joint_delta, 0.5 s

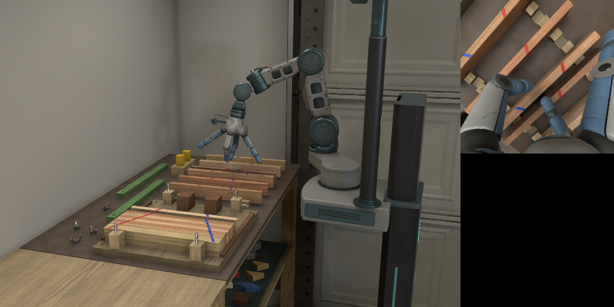R joints 55 -66 4 117 -13 47 107, 502 -13 122, 15 18 -97, 9 -98 -17, 25, tips 0 -22 157, 124 0 138, 0 22 158, -124 0 138. Torso joints 583. Base. Camera -253 1741 679, 38 -88 -27, -92 -39 -1

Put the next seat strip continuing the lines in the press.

R506509511494501505484501t500500500i500500500m500500500r501500500 B500500500
